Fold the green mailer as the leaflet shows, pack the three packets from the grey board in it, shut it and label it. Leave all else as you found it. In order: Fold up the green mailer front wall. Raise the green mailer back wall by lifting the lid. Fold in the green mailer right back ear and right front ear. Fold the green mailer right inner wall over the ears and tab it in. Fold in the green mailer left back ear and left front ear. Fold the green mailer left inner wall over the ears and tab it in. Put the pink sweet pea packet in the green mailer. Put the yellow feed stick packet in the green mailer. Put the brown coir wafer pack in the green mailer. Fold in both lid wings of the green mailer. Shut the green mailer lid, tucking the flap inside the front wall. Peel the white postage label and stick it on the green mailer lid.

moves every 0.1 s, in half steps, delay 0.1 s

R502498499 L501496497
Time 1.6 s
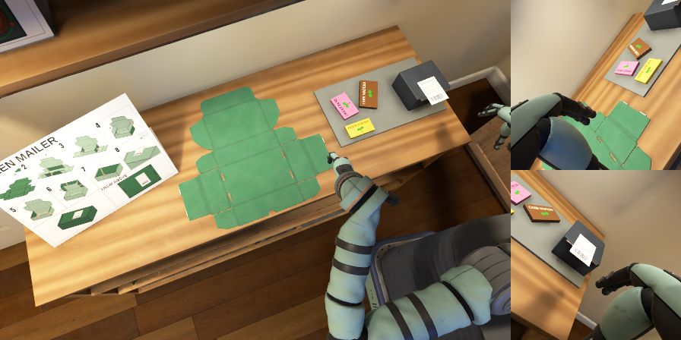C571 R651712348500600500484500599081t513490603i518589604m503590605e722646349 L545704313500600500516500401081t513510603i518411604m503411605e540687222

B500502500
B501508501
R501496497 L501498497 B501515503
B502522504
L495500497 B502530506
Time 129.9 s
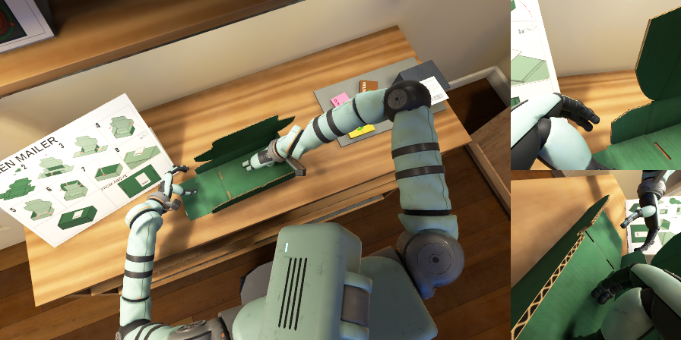C571 R495749338495598517403499477052t511506604i515571605m504572605e568652336 L443741325565571529540500408063t513498605i518423605m503423605e417733221

R502522506474500492500i502502501e409466473
R502522508470498491500t503500501i504502501e407486471
R502522506468498492500t503501501i503503501e440510484
R503520503465500490500t503501501i503503500e473532500
R507520502465500490500i502503500e489548512
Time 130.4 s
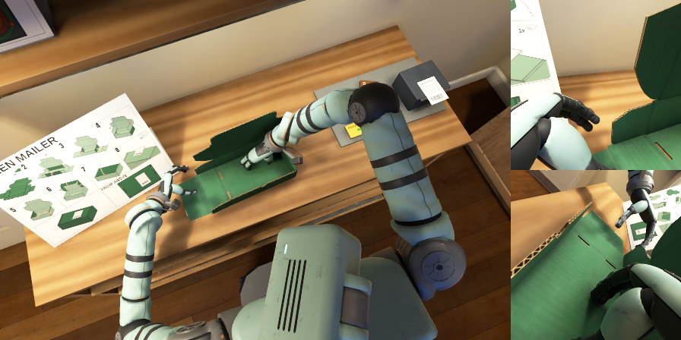C571 R494749339501600492403499477054t512505604i518572606m504571604e550647329 L443742325565570529540500408063t513498605i518423605m503423605e417733221

R507520502466500492500i501501500m500502502e494550513
R508520498470500493500t503502501i499499500e500548513
R507520496477500493500i498499500m499501503e499544511
Rt501508500i499496500m500498503e501532508
R508520493t501515499i499491500m499496502
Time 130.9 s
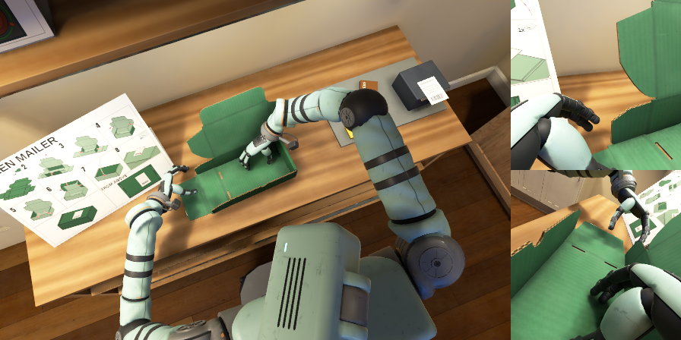C571 R494749340507594467403499477054t513505605i518573606m504571603e550654332 L443742325565571529540500408063t513498605i518423605m503423605e417733221

Rt501524496i499486498m499493501
Rt501524496i499487498
Rt499510498i500496499m500495502
Rt499487502i501507501m499497503 L503498501
Rt498478503i501514502m499501504 L504496501
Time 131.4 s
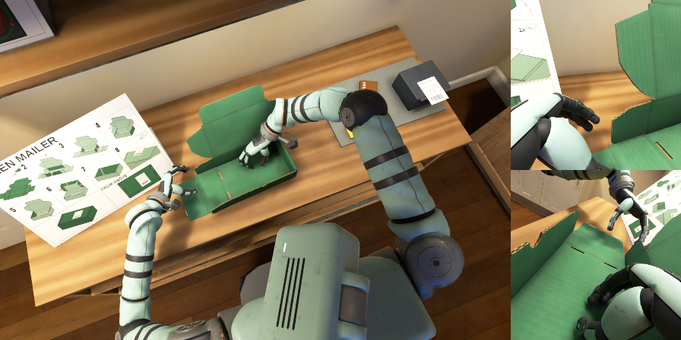C571 R494749340506594467403498477024t514527602i517559604m504570602e550655332 L443742325565570529540500408063t513498605i518423605m503423605e417733221

L505496503
R513518494498498494500t498483501i500506500m499503505
Rt498485500m499503505
Rt498487499m499503505
Rt498491499m499503505
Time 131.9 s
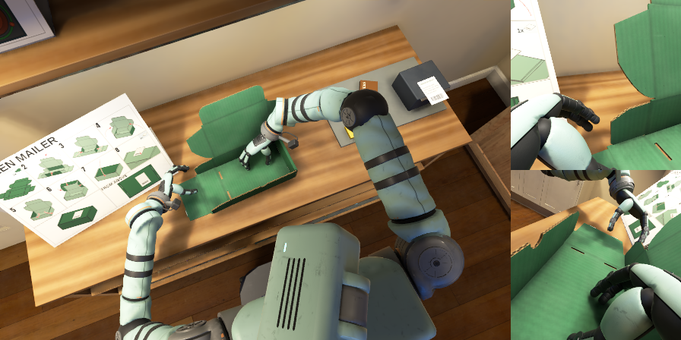C571 R494749340506594467403498477054t513505605i518572605m504571603e550654332 L443742325565571529540500408063t513498605i518423605m503423605e417733221

Rt500501500m499503505 Lt500501500m500501500
Rt500505500m499504505 Lt500503500i499496500m500511497
Rt501506500 Lt500507500i497492500m500530485
Lt500510499i496490499m501536469
Rt500502500 Lt500509498i496493498m502528462
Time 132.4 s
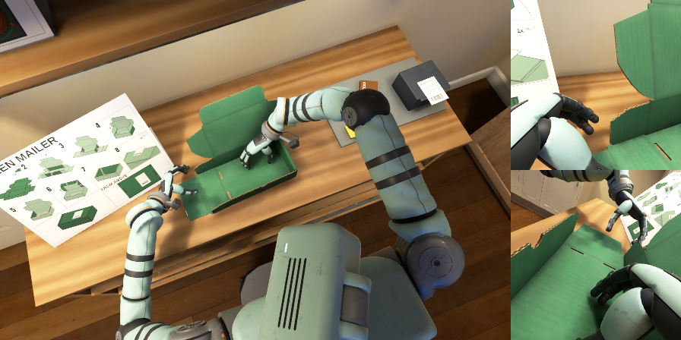C571 R494748340505594467403497477054t513505604i518572605m504571605e551654332 L443742325565571529540500408061t513503605i516416606m503443597e417733221

Rm499505504
Lt500503499m501504486
Lm500501495
Rm498506503
hold
